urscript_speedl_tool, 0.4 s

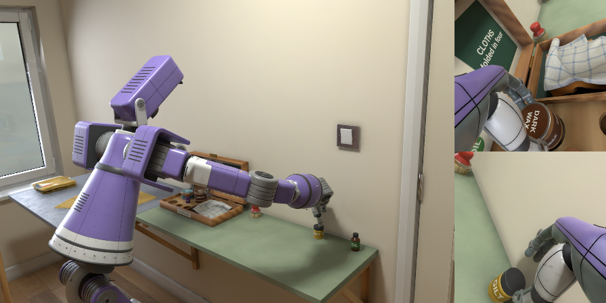R 321 650 1405, 17 97 18, 6 -19 98, 52, tips 15 13 125, 24 81 126, 6 81 126, -10 40 66. L -174 653 1816, 0 100 0, -97 0 25, 52, tips 15 -11 124, 24 -78 125, 7 -78 125, -10 -43 56. Base. Camera 730, -2 24 97, 100 6 0

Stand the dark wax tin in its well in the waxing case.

speedl(in_tool([0.000, 0.000, 0.000, 0.00, 0.00, 0.00]), a=5) # right
rq_move(115) # right
set_thumb([0.000, 0.000, 0.000]) # right
set_index([0.000, 0.000, 0.000]) # right
set_middle([0.000, 0.000, 0.000]) # right
set_ring([0.000, 0.000, 0.000]) # right
speedl(in_tool([0.001, -0.001, 0.020, 0.00, 0.00, 0.00]), a=5) # left
rq_move(158) # left
set_thumb([0.000, 0.000, 0.000]) # left
set_index([0.000, 0.000, 0.000]) # left
set_middle([0.000, 0.000, 0.000]) # left
set_ring([0.000, 0.000, 0.000]) # left
set_base([0.000, 0.000, 0.000])
